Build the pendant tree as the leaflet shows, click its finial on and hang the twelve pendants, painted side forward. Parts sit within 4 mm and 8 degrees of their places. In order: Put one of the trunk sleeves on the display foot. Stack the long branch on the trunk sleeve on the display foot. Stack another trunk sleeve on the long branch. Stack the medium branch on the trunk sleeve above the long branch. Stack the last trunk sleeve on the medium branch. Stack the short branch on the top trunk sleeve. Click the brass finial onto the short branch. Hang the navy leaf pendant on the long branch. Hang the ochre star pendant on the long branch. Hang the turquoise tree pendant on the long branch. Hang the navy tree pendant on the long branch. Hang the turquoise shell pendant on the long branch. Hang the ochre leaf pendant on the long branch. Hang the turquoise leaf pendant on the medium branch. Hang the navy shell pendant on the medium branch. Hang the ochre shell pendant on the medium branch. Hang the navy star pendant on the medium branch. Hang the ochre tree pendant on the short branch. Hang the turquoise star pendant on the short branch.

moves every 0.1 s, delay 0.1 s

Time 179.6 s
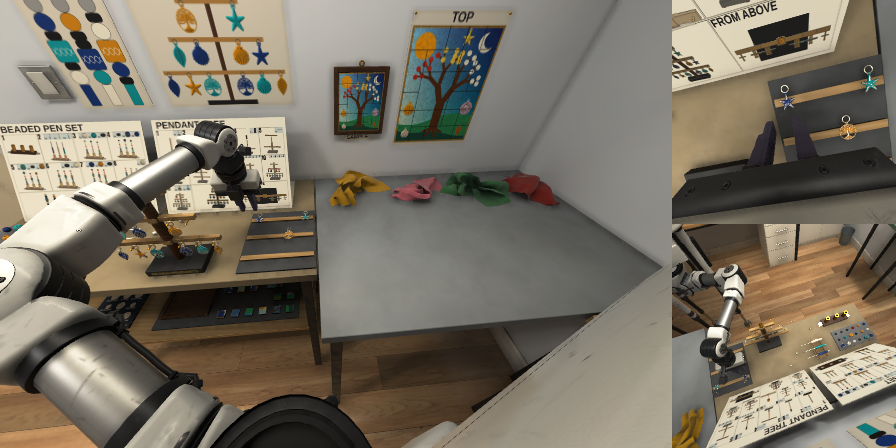C541 R437605388499598519600499508024e418558292

R503519524487500499500
R501513517491500500500
R500509510494500500500
R500503504
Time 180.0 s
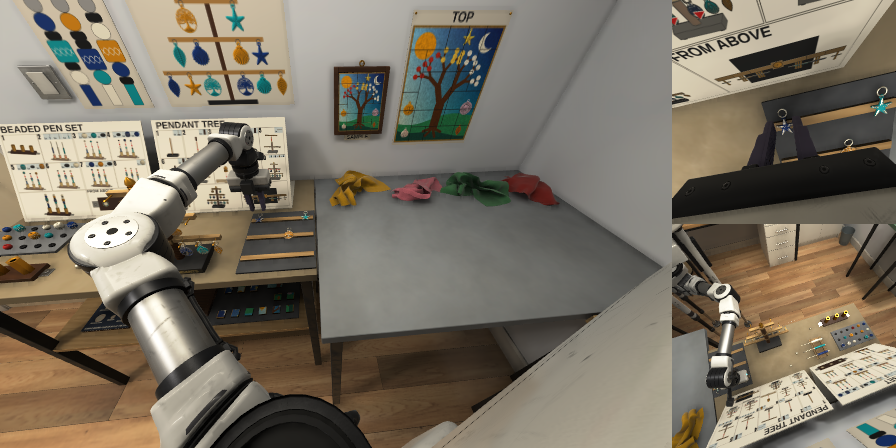C541 R439612396500600502600500508024e428561305

hold
hold
R499500500
hold
hold
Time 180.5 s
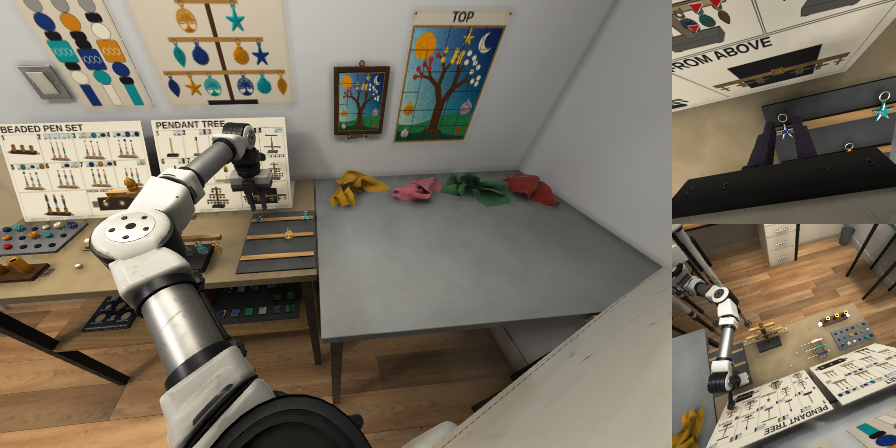C541 R439613397500600500600500508024e429562307

hold
R500504500
R499509500
R499514500
R499517500
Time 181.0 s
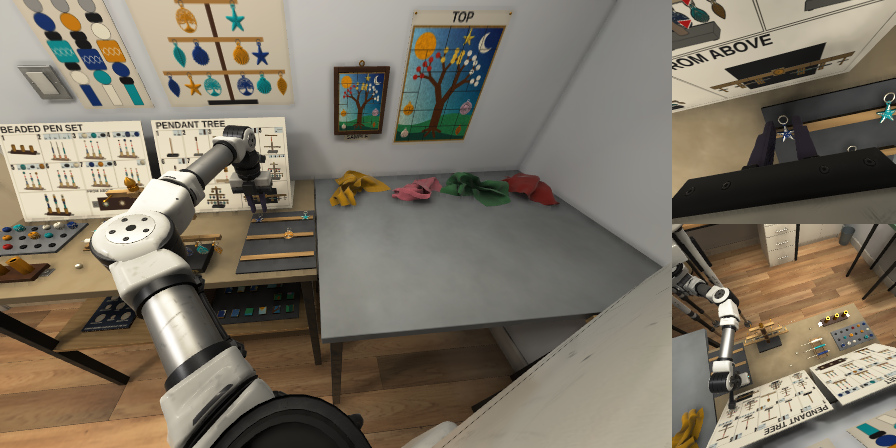C541 R438616397500600500600500508024e429564307

R499515500
R499510500
hold
R500502500
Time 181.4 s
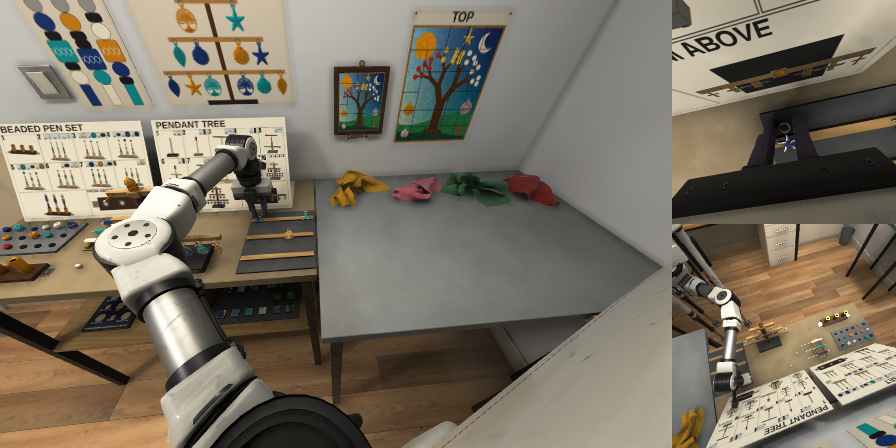C541 R438620397500600500600500508024e428566307

R500500500500500500476
hold
hold
hold
hold
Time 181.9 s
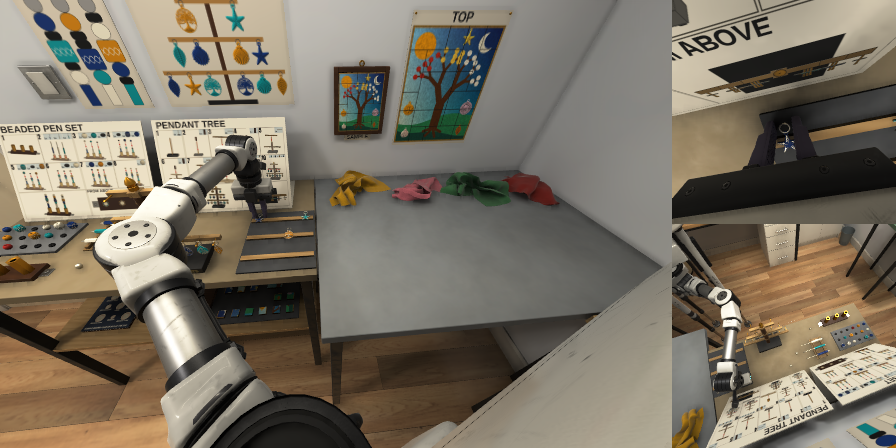C541 R438620397500600500600500508015e428566307

hold
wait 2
R500493500
R500486499501500501500
R501479492506500501500
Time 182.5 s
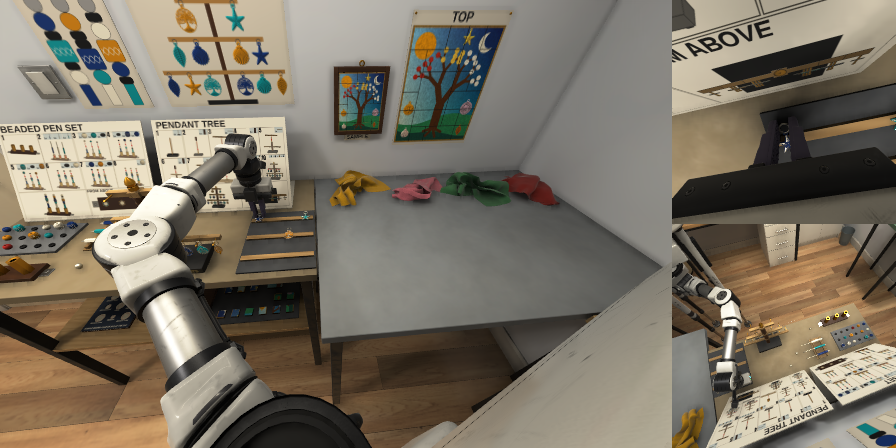C541 R438618397500600501600500508014e428564307

R502475483511500501500
R503474475515500501500
R504475472517500501500
R503477470519500501500
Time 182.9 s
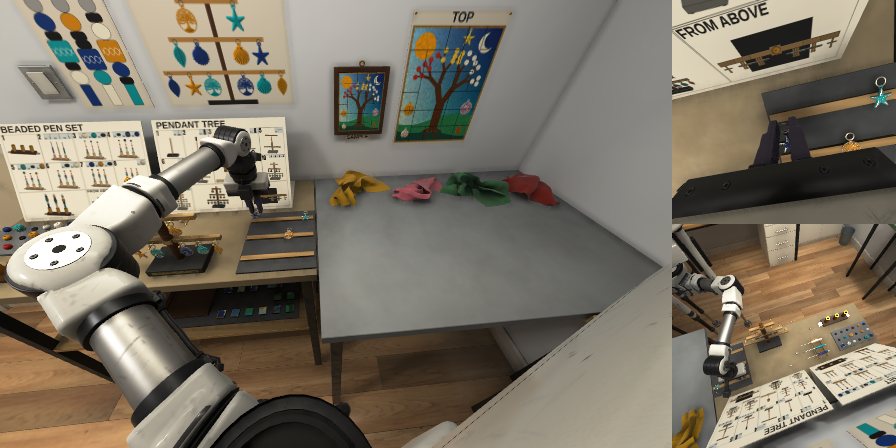C541 R439609390498598517600501508014e420559295

R502477468519500501500
R501478467519500501500
R499479467519500501500
R497481466519501501500
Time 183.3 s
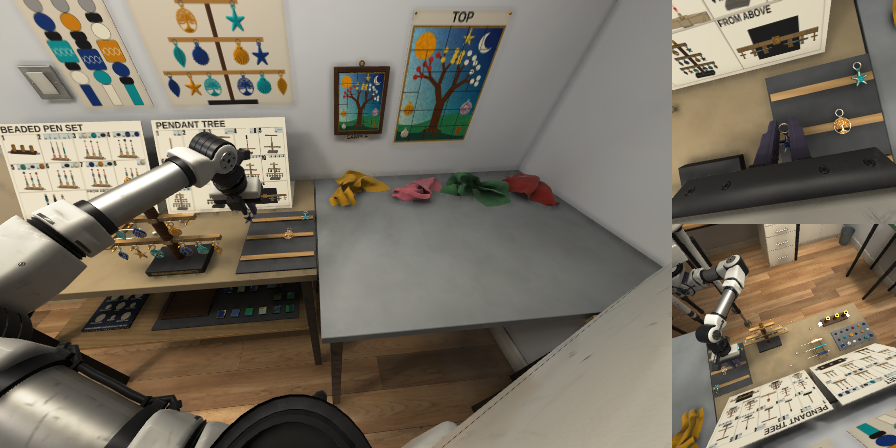C541 R439599376496590544600501508014e409555270

R496482465518501501500e489513438
R494483465518500501500
R492485466519500501500
R490486466519500501500
